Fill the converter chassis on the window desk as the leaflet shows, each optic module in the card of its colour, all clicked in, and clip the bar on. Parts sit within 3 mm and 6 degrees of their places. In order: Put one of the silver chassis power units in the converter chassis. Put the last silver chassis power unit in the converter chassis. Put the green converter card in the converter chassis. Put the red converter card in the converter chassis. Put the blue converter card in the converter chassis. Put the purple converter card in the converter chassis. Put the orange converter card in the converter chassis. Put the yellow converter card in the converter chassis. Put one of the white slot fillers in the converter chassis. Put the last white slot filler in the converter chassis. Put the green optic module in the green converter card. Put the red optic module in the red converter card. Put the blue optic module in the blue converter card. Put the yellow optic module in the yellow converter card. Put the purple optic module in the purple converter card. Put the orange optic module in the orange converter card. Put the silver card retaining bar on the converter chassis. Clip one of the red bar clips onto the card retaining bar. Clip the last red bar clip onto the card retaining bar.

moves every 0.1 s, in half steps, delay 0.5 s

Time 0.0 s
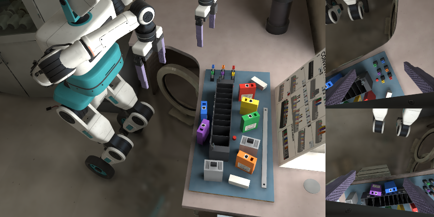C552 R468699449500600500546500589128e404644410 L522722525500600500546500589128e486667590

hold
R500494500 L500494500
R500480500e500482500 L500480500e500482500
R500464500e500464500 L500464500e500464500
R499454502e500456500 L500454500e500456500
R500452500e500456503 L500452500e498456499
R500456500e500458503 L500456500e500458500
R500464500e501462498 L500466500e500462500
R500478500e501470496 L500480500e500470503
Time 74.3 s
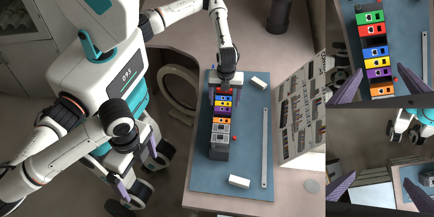C552 R462684339500600500548500588128e396642314 L535750446501600500598499480092e527670520

L508502400498506499500
L508508400498506499500e499504405
L508514400497506500500e491504404
L510522401498506499500
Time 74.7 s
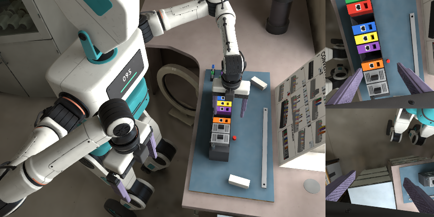C552 R463684339500600500548500588128e396642314 L537744425500600501597500475092e533667499

L510530404498506499500
L507538407498506499500
L508546413497506497500
L510558422497506497500
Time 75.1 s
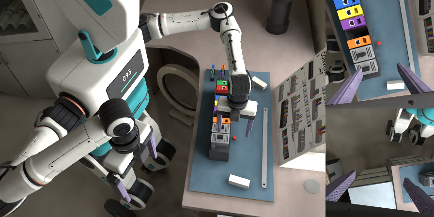C552 R463684339500600500548500588128e396642314 L538745403499600501596501470092e532668477

L509568437
L506564461498502499500
L507550482498502496500
L507528495
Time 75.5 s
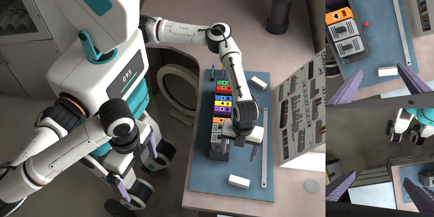C552 R463684339500600500548500588128e396642314 L540753383499600501594501466092e526675455

hold
hold
L502500501500500500500
hold
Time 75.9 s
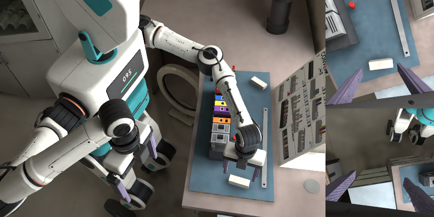C552 R463684339500600500548500588128e396642314 L541766373500600500593501464092e519684444

hold
L500524500
L500546500e490520494
L498550499e488522490
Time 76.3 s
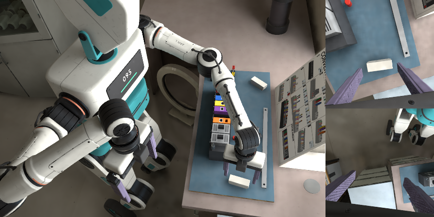C552 R463684339500600500548500588128e396642314 L541767373501600500593499464092e519685444

L500540500
L500524500
hold
hold
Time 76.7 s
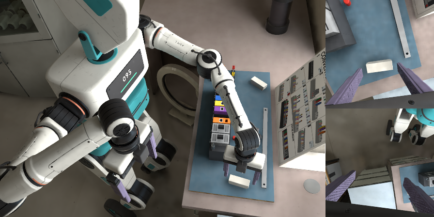C552 R463684339500600500548500588128e396642314 L541772373500600500593500464092e518687443

L500500500500500500470
hold
hold
hold
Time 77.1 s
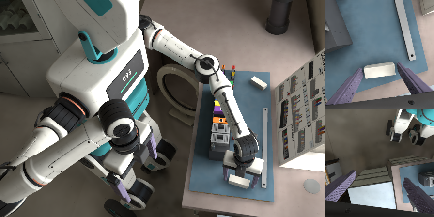C552 R463684339500600500548500588128e396642314 L541778373500600500593500464092e516690441

hold
hold
hold
hold
L500476500
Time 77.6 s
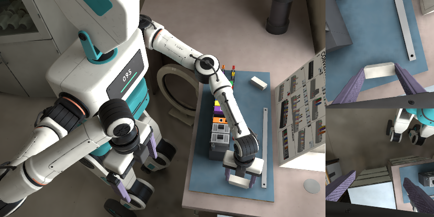C552 R463684339500600500548500588128e396642314 L541778373500600500593500464076e516690442

L499450504
L499424517
L496410533500498500500e540436552
L493410552500496500500
L490420568500494503500
L487432581502492504500
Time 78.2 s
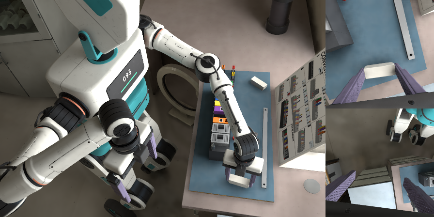C552 R463684339500600500548500588128e396642314 L541772374501600500593499464076e518687443

L488440589503492503500
L486450595502492501500e523464595
L485460599500492503500e516468597
L486472603502492504500e509478599
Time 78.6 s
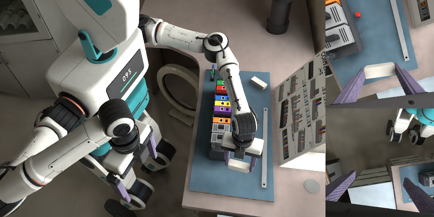C552 R462684339500600500548500588128e396642314 L540754384502600499594498466076e527674458

L487480606503492503500e502486601
L485492608503492503500e496494601
L485506605502492501500e490502596
L486526595502492501500
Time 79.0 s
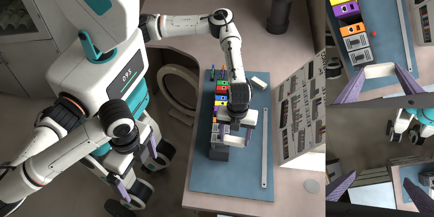C552 R463684339500600500548500588128e396642314 L537742404501600499596498472076e533666480

L487544581502492501500
L493550552
L497546526502498501500
L499528510
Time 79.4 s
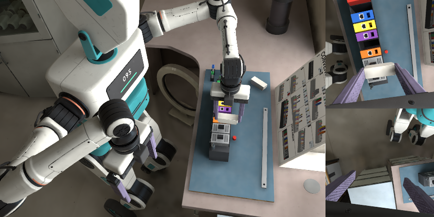C552 R463684339500600500548500588128e396642314 L534740427501600499598499478076e532664503

hold
hold
hold
L500516500
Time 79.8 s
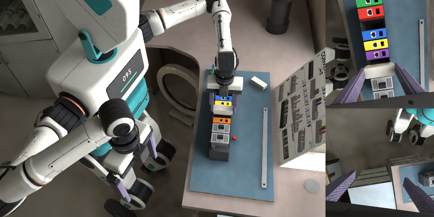C552 R463684339500600500548500588128e396642314 L532750439500600500598500482076e530669514

L500532500
L500534500
L500528500
L500522500
L500522500
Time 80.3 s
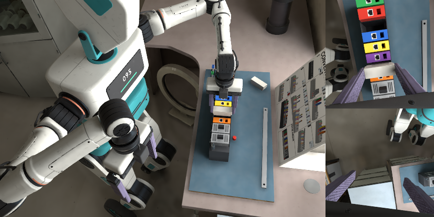C552 R463684339500600500548500588128e396642314 L532751440500600500598500482076e530670513

L500522500
L500522500e501502498
L500522500
hold
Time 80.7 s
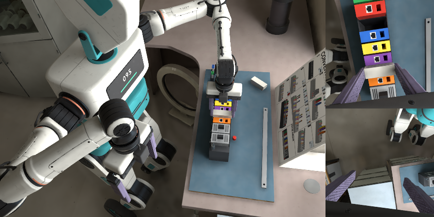C552 R463684339500600500548500588128e396642314 L532758440500600500598500482076e530673513

hold
hold
L500510500
L500504500500500500513
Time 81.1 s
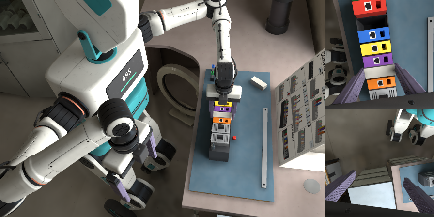C552 R462684339500600500548500588128e396642314 L532761440500600500598500482076e530673512

L500502500
hold
hold
hold
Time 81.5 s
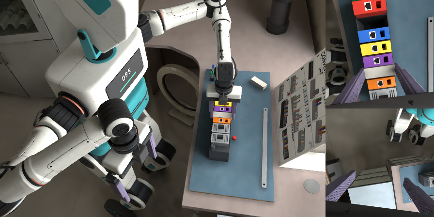C552 R462684339500600500548500588128e396642314 L532761440500600500598500482076e530674512

hold
L503476505500502500500
L511454512500504500503
L527446530500510500500
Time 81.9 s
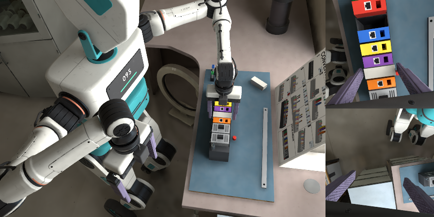C552 R463684339500600500548500588128e396642314 L532761440500600500598500482089e530674512

L544450550500518500500
L560462566500522500500
L566476574500526500500
L566490576502526501500e474500546
L568500578503526500500e475502542
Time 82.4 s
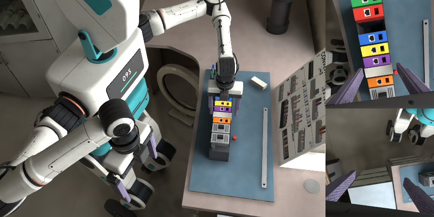C552 R462684339500600500548500588128e396642314 L535753443500600500597499478089e529671517

L571506577501528498500e478506536
L568512578500528500500e481506529
L566520576501526498500
L568524575501526498500
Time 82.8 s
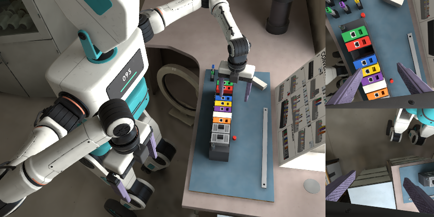C552 R463684339500600500548500588128e396642314 L547747456500600499593500462092e524670526

L566532574501526498500
L565538572501526498500
L560548568501524498500
L553554558500522497500
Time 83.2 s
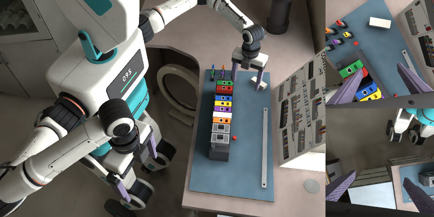C552 R463684339500600500548500588128e396642314 L564750475500600499582500442092e519672535

L538554539500516497500
L520546520501508498500
L508526506
hold
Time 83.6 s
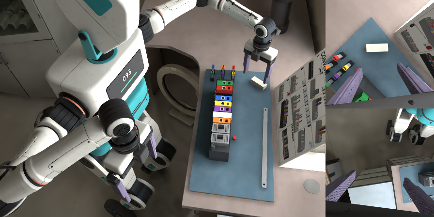C552 R463684339500600500548500588128e396642314 L578758492499600500569501428092e519675535

hold
hold
L500522500e505500494
L500544500
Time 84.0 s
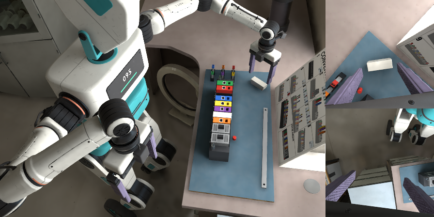C552 R463684339500600500548500588128e396642314 L583768497499600500563500423092e521679533

L501550498
L500542500
L500524500
hold
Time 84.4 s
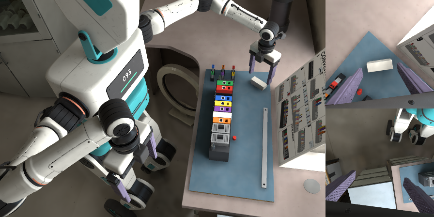C552 R462684339500600500548500588128e396642314 L583769497500600500563500423092e521679532

hold
L500498500500500500471
hold
L500500500
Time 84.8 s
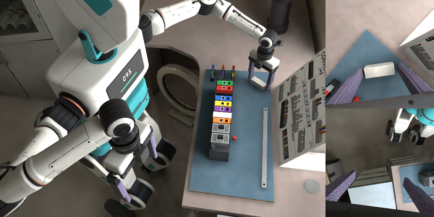C552 R463684339500600500548500588128e396642314 L583778497500600500563500423092e522681530

hold
hold
hold
hold
hold
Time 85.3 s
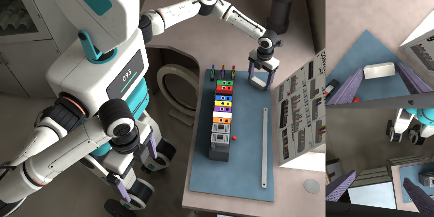C552 R463684339500600500548500588128e396642314 L583778497500600500563500423076e522682530

L497478497
L491454495500496500500
L481430489500490500500
L467416480500486500500
L452416470500480500500
L441426464499474502500e481476523
L435436459500472503500
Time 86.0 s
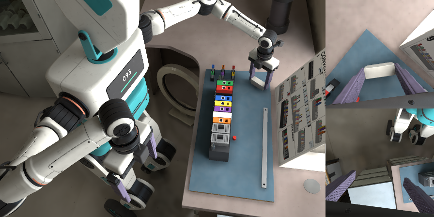C552 R463684339500600500548500588128e396642314 L583775497500600500564500423076e521680532

L428444455500470503500
L422454453500466503500
L419464450499464502500
L419476448499464502500
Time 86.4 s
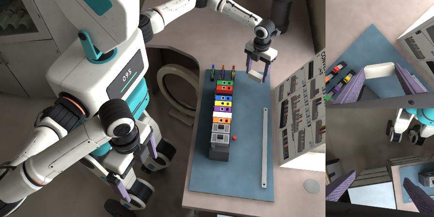C552 R463684339500600500548500588128e396642314 L574757492501600500573499432076e516675539

L419488450500466503500
L426506454499468504500
L437524460497472503500e508498491
L458538473499482502500e509498489
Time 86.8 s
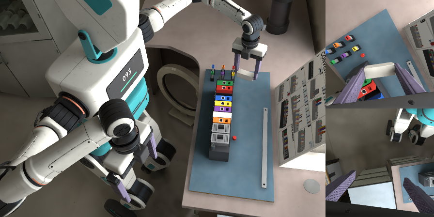C552 R463684339500600500548500588128e396642314 L558746482501600500588499452076e513673543

L479538485500492500500
L491524495
hold
L500502500
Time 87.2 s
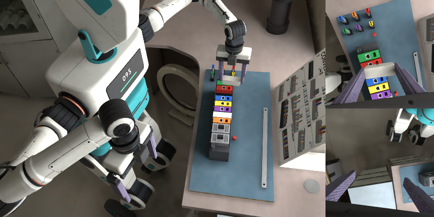C552 R462684339500600500548500588128e396642314 L542745472501600500597499475076e514672541

hold
L500502500
L500516500
L500530500
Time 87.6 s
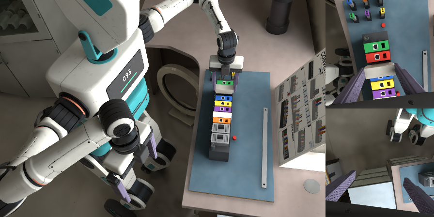C552 R463684339500600500548500588128e396642314 L537751469501600500598499481076e515673540

L500532500
L502526501
L500524500
L500522500
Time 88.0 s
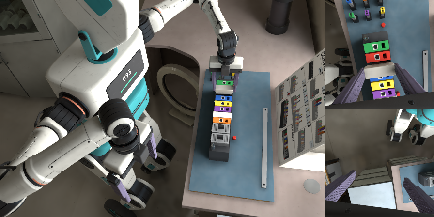C552 R463684339500600500548500588128e396642314 L537752469501600500598499481076e515673540

L500524500
L500522500
L500520500
hold
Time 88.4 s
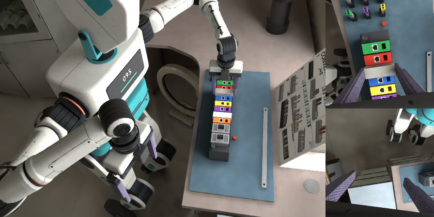C552 R463684339500600500548500588128e396642314 L537758469501600500598499481076e516675539

hold
hold
L500510500
L500504500500498500513
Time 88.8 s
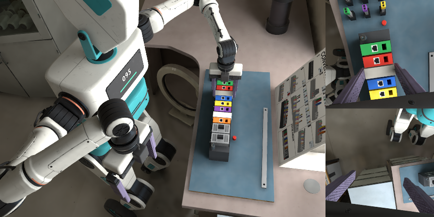C552 R462684339500600500548500588128e396642314 L537761469500600500598500481076e516675539

L500502500
hold
hold
hold
L500500500
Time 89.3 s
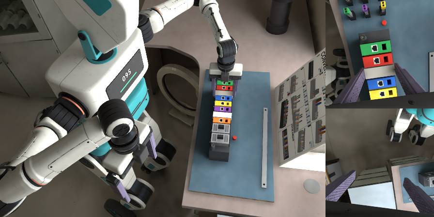C552 R462684339500600500548500588128e396642314 L537761469500600500598500481076e516676539

hold
hold
L502480501
L499460507
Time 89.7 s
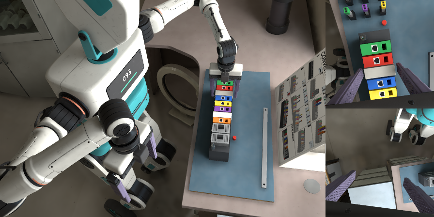C552 R463684339500600500548500588128e396642314 L537761469500600500598500482089e516676539

L494450526
L490450552500500500460
L485458574500500500460
L482470587500500500460
L483484592
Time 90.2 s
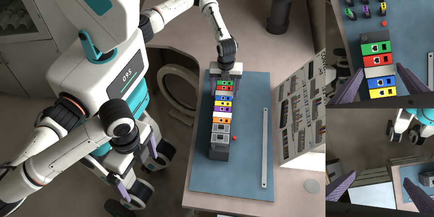C552 R463684339500600500548500588128e396642314 L537757470501600500598499482089e515675540

L483496595502500501460
L481512594502500501463e411530541
L482528590502498501500e419526531
L487548572e435514521
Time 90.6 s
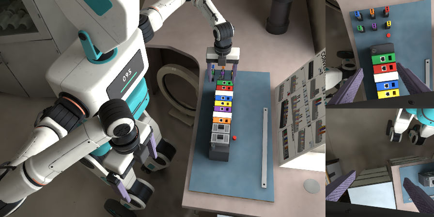C552 R463684339500600500548500588128e396642314 L535748482501600499598499482089e506675549

L491562555e456506512
L494558532e478506505
L497546513
L500524503
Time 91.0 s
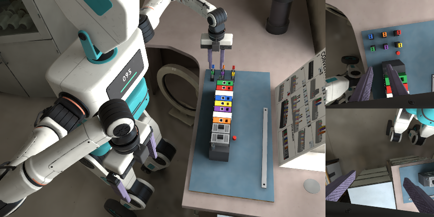C552 R462684339500600500548500588128e396642314 L531749505501600499598499482026e481682563

hold
L500500500
hold
L500504500
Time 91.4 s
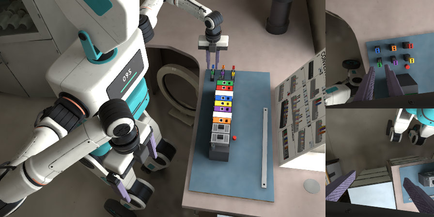C552 R463684339500600500548500588128e396642314 L529762513500600500598500483026e475683564

L500518500
L500532500
L500536500
L500532500
L500518500
L500506500
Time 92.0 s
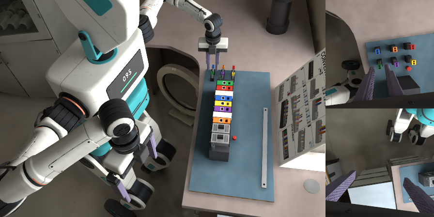C552 R463684339500600500548500588128e396642314 L529763513500600500598500483026e476683564

hold
L500500500500500500473
hold
hold
